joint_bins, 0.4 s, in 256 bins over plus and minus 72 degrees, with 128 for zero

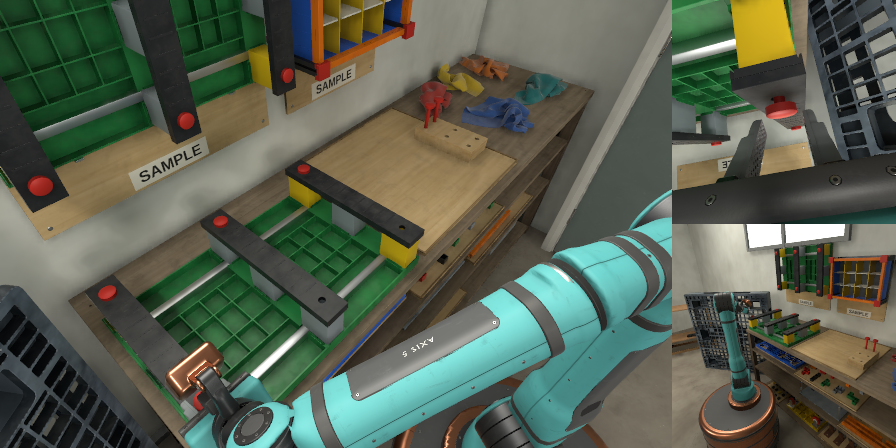R joints -68 -8 118 -59 56 91, 422 476 154, 80 9 -60, -11 99 0, 41. Camera 88 510 788, 53 -48 -70, -67 -74 1

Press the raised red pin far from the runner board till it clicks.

128 128 126 131 129 125 94
